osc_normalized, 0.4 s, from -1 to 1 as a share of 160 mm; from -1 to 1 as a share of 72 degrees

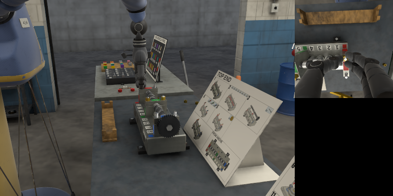R 664 -122 180, 1 1 -100, 5 100 1, 2, tips 0 -13 176, 15 12 177, -15 13 178. Base. Camera 561 -1335 513, 10 94 -31, 99 -11 -2

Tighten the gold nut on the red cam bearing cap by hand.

[-0.008, 0.005, 0.010, 0.002, 0.003, -0.351, 1.00, 0.000, -0.038, 0.016, 0.000, 0.014, 0.006, 0.000, 0.036, 0.013, 0.000, 0.000, 0.000]
